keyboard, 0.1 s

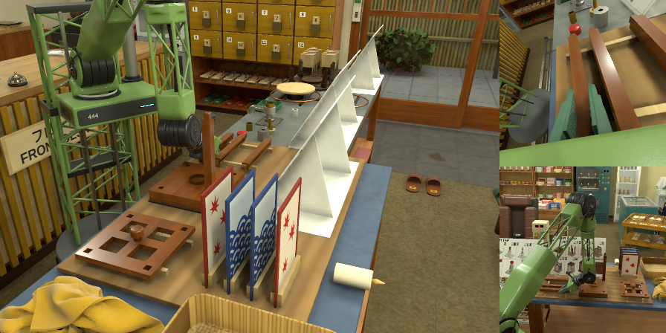R -108 540 1226, 30 58 75, 93 0 -37, 19. Base. Camera 566, 0 43 90, 100 -1 0

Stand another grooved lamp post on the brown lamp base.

> r4 x10
